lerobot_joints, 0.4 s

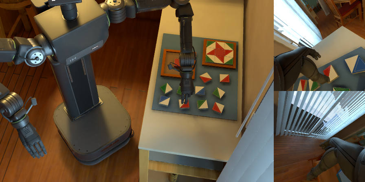R joints 16 127 -17 124 104 -39 29, 422 -380 386, 0 0 -100, 100 0 0, 81, tips 13 -10 103, 18 89 104, 3 90 105, -11 90 102, -24 88 86. L joints 91 77 -124 107 77 -21 4, 464 329 105, 0 -1 -100, -85 52 -1, 63, tips 13 -2 105, 20 -77 106, 5 -77 105, -9 -34 55, -18 -33 50. Torso joints 744. Base. Camera 1101 -382 1677, -43 29 -85, 58 82 -1
{"right_j1.pos": 16.0, "right_j2.pos": 127.5, "right_j3.pos": -16.8, "right_j4.pos": 124.3, "right_j5.pos": 104.5, "right_j6.pos": -38.7, "right_j7.pos": 28.8, "right_grip.pos": 100, "right_thumb_x.pos": 12.5, "right_thumb_y.pos": -10.3, "right_thumb_z.pos": 103.3, "right_index_x.pos": 17.8, "right_index_y.pos": 89.0, "right_index_z.pos": 104.3, "right_middle_x.pos": 3.3, "right_middle_y.pos": 89.6, "right_middle_z.pos": 105.3, "right_ring_x.pos": -10.6, "right_ring_y.pos": 89.9, "right_ring_z.pos": 102.2, "right_little_x.pos": -23.7, "right_little_y.pos": 87.8, "right_little_z.pos": 85.8, "left_j1.pos": 90.6, "left_j2.pos": 76.6, "left_j3.pos": -123.7, "left_j4.pos": 107.0, "left_j5.pos": 77.0, "left_j6.pos": -20.9, "left_j7.pos": 3.8, "left_grip.pos": 78, "left_thumb_x.pos": 12.9, "left_thumb_y.pos": -1.8, "left_thumb_z.pos": 104.8, "left_index_x.pos": 19.6, "left_index_y.pos": -76.9, "left_index_z.pos": 105.6, "left_middle_x.pos": 5.4, "left_middle_y.pos": -77.2, "left_middle_z.pos": 105.3, "left_ring_x.pos": -8.6, "left_ring_y.pos": -33.6, "left_ring_z.pos": 55.3, "left_little_x.pos": -18.0, "left_little_y.pos": -33.0, "left_little_z.pos": 49.8, "t1.pos": 743.6, "forward.pos": 0.0, "left.pos": 0.0, "turn_left.pos": 0.0}

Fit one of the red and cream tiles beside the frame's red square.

{"right_j1.pos": 15.9, "right_j2.pos": 127.4, "right_j3.pos": -16.7, "right_j4.pos": 124.2, "right_j5.pos": 104.5, "right_j6.pos": -38.7, "right_j7.pos": 28.8, "right_grip.pos": 100, "right_thumb_x.pos": 12.5, "right_thumb_y.pos": -10.3, "right_thumb_z.pos": 103.3, "right_index_x.pos": 17.8, "right_index_y.pos": 89.0, "right_index_z.pos": 104.3, "right_middle_x.pos": 3.3, "right_middle_y.pos": 89.6, "right_middle_z.pos": 105.3, "right_ring_x.pos": -10.6, "right_ring_y.pos": 89.9, "right_ring_z.pos": 102.2, "right_little_x.pos": -23.7, "right_little_y.pos": 87.8, "right_little_z.pos": 85.8, "left_j1.pos": 88.0, "left_j2.pos": 74.8, "left_j3.pos": -124.0, "left_j4.pos": 104.4, "left_j5.pos": 76.7, "left_j6.pos": -18.0, "left_j7.pos": 3.8, "left_grip.pos": 78, "left_thumb_x.pos": 13.0, "left_thumb_y.pos": -1.6, "left_thumb_z.pos": 104.8, "left_index_x.pos": 19.5, "left_index_y.pos": -77.1, "left_index_z.pos": 105.6, "left_middle_x.pos": 5.3, "left_middle_y.pos": -76.8, "left_middle_z.pos": 105.3, "left_ring_x.pos": -8.7, "left_ring_y.pos": -33.1, "left_ring_z.pos": 55.3, "left_little_x.pos": -17.2, "left_little_y.pos": -33.1, "left_little_z.pos": 49.9, "t1.pos": 743.5, "forward.pos": 0.0, "left.pos": 0.0, "turn_left.pos": 0.0}
